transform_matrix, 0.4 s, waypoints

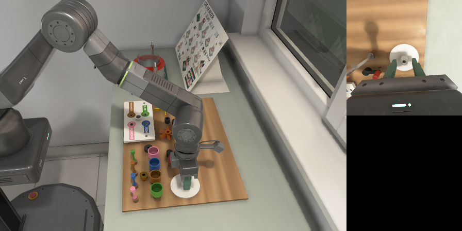R 649 -235 45, 0 1 -100, 0 -100 -1, 42. Base. Camera 541 -761 773, 10 74 -66, 99 -12 0
matrix: 1.000 -0.002 0.003 0.649 -0.002 -1.000 0.006 -0.235 0.003 -0.006 -1.000 0.045; gripper: 0.042
base: 0.000 0.000 0.000

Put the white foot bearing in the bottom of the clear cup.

matrix: 1.000 -0.002 0.004 0.648 -0.002 -1.000 0.004 -0.235 0.004 -0.004 -1.000 0.037
